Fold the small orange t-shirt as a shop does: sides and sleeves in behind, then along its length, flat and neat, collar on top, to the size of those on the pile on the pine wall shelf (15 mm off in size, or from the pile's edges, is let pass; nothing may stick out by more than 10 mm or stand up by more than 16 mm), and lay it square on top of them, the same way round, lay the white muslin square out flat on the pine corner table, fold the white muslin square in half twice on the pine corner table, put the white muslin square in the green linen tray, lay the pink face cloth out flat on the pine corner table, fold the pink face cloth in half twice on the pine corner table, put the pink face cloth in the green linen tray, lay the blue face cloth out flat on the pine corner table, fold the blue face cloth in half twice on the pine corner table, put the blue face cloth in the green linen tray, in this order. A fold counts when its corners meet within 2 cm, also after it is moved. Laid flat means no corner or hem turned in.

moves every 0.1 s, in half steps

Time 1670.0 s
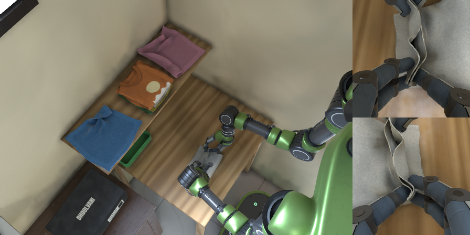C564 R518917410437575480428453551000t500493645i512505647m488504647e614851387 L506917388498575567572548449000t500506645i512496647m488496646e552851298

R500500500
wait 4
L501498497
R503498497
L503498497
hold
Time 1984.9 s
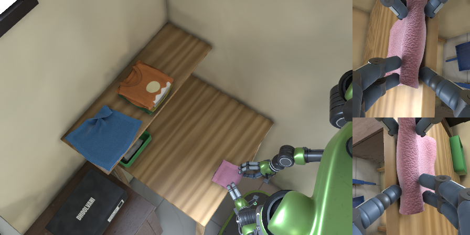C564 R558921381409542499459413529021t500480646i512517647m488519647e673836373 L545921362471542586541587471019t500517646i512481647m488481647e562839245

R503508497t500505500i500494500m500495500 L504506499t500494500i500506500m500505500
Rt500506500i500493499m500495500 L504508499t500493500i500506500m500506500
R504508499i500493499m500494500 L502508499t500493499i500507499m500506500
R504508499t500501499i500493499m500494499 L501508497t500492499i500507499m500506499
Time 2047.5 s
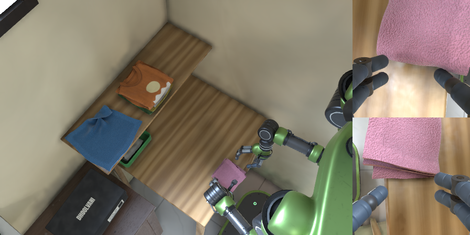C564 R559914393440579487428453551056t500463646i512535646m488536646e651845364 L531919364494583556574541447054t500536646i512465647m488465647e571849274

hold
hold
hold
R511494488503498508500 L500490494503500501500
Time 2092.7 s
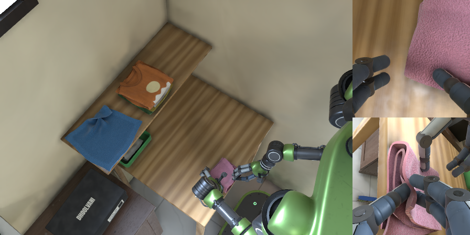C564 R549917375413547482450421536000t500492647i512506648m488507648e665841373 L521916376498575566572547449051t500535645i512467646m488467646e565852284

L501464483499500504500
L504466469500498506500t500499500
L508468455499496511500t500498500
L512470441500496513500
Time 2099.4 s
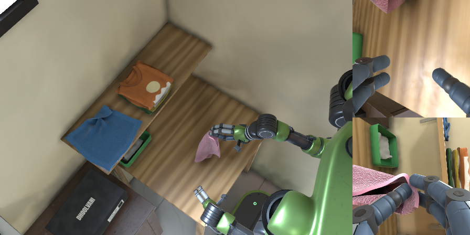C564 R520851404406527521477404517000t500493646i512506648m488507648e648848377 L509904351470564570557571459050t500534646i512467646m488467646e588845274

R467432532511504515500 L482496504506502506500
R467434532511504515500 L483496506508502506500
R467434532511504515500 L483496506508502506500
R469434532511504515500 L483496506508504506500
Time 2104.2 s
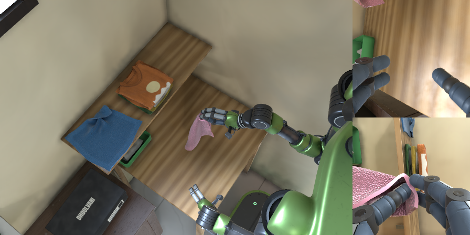C564 R511832414404510526492401506000t500493646i512507648m488507648e635851379 L504903353469558576553577463050t500534646i512467646m488467646e587846277

hold
hold
hold
hold
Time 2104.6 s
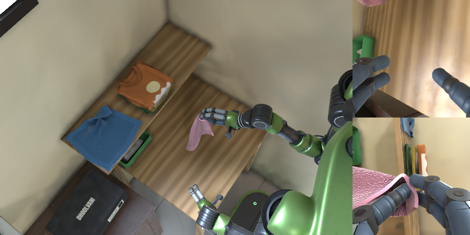C564 R511832414404510526492401506000t500493646i512507648m488507648e635851379 L504903353469558576553577463050t500534646i512467646m488467646e587846277

hold
hold
hold
hold
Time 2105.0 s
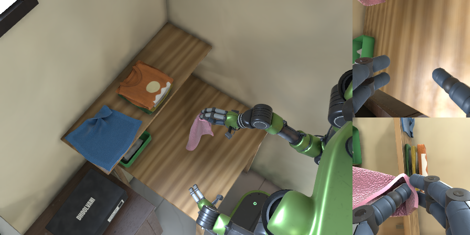C564 R511832414404510526492401506000t500493646i512507648m488507648e635851379 L504903353469558576553577463050t500534646i512467646m488467646e587846277

hold
hold
hold
hold
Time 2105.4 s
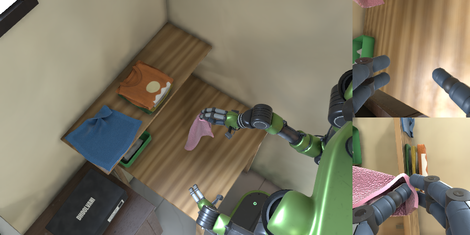C564 R511832414404510526492401506000t500493646i512507648m488507648e635851379 L504903353469558576553577463050t500534646i512467646m488467646e587846277

hold
hold
hold
hold
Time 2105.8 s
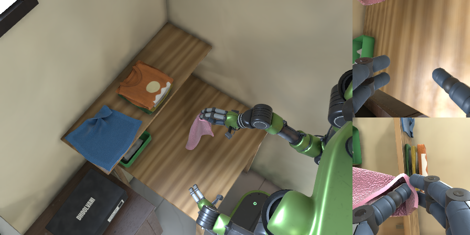C564 R511832414404510526492401506000t500493646i512507648m488507648e635851379 L504903353469558576553577463050t500534646i512467646m488467646e587846277

hold
hold
hold
hold
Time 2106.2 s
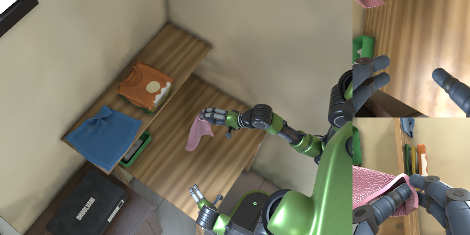C564 R511832414404510526492401506000t500493646i512507648m488507648e635851379 L504903353469558576553577463050t500534646i512467646m488467646e587846277

hold
hold
hold
hold
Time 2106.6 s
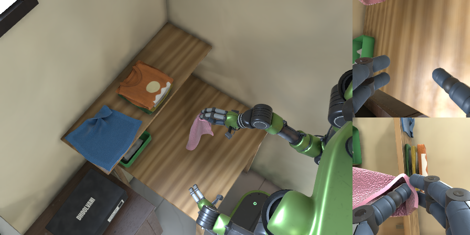C564 R511832414404510526492401506000t500493646i512507648m488507648e635851379 L504903353469558576553577463050t500534646i512467646m488467646e587846277

hold
hold
hold
hold
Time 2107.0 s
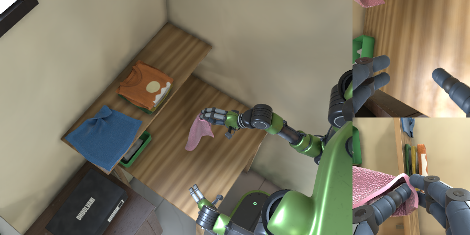C564 R511832414404510526492401506000t500493646i512507648m488507648e635851379 L504903353469558576553577463050t500534646i512467646m488467646e587846277

hold
hold
hold
hold
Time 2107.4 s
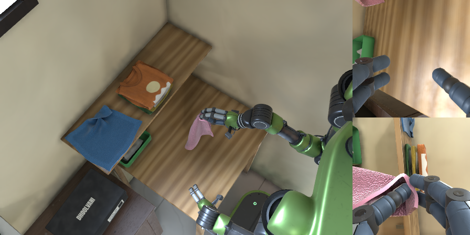C564 R511832414404510526492401506000t500493646i512507648m488507648e635851379 L504903353469558576553577463050t500534646i512467646m488467646e587846277

hold
hold
hold
hold
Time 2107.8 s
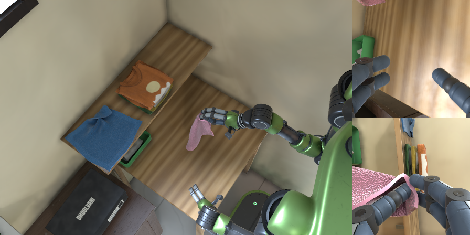C564 R511832414404510526492401506000t500493646i512507648m488507648e635851379 L504903353469558576553577463050t500534646i512467646m488467646e587846277

hold
hold
hold
R502502476502510499500 L507500489494498500500
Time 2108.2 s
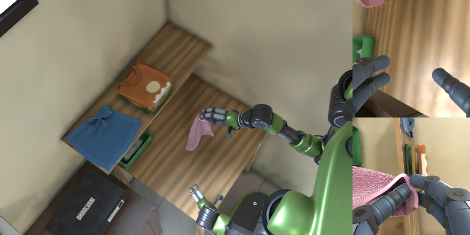C564 R511832414404510526492401506000t500493646i512507648m488507648e635851379 L504903353469558576553577463050t500534646i512467646m488467646e587846277

R503504453502520499500 L513502481489494498500
R505504433503530501500 L518502473485492494500
R507504426501534502500 L521502470484490495500
R506504424501534502500 L521502468484490495500
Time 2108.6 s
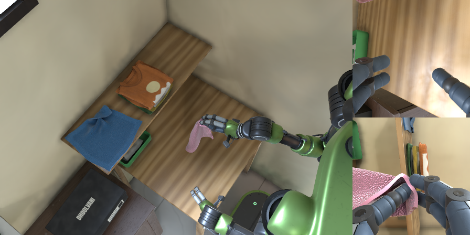C564 R511833406408510539492401506000t500493646i512507648m488507648e637851383 L506903350468563570555573460050t500534646i512467646m488467646e589845276

R506504424501534502500 L521504468482490496500
R504504425503534501500 L519504468483490493500
R506506424503534501500 L519504470483490493500
R504506425503534501500 L519504470483490493500
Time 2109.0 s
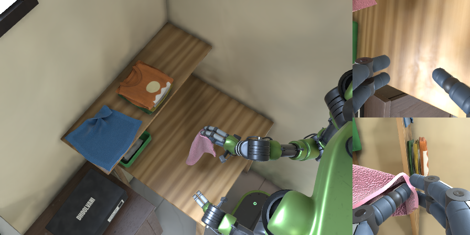C564 R512834395417509555494400507000t500493646i512506648m488507648e631852386 L509904345466570562560567457050t500534646i512467646m488467646e591844273

R506504424501534502500 L519504470482490496500
R506504424501536502500 L518502471484490495500
R504504425501536502500 L516502473486490496500
R504508431501534502500 L514502478488492496500
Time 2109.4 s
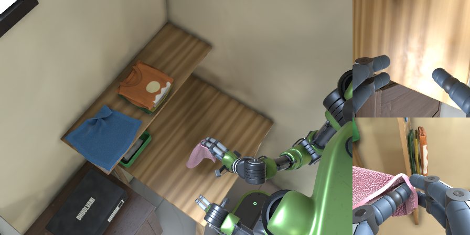C564 R513835383429508570496400507000t500493646i512506648m488507648e619852382 L512905340465577554564561454050t500534646i512467646m488467646e591843271

R501512441500532500500 L509502484
R497520461498530501500
R493528479497528499500 L504500494
R489536499495526498500
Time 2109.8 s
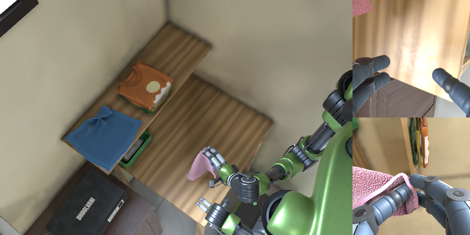C564 R513838376441508581498400508000t500493646i512506648m488507648e610851376 L513905338465579550566559453050t500534646i512467646m488467646e592842270

R487540511492524496500
R484544522490522497500 L502498499
R485548530490520497500
R486552539489516498500 L503498497
